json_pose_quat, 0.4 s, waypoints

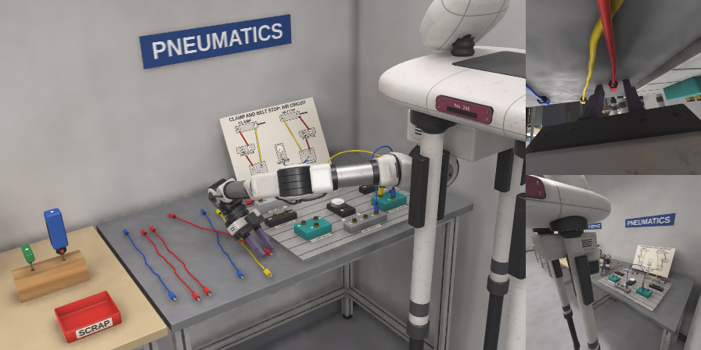R 579 324 16, -66 -26 -71, 37 -93 0, 34. Base. Camera -708 1072 892, 79 -47 -39, -53 -85 -6
{"arm": {"position": [0.579, 0.324, 0.016], "rotation": [0.071, 0.907, 0.172, -0.377], "gripper": 0.034}, "base": [0.000, 0.000, 0.000]}

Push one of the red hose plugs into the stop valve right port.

{"arm": {"position": [0.579, 0.324, 0.015], "rotation": [0.071, 0.908, 0.173, -0.375], "gripper": 0.000}}
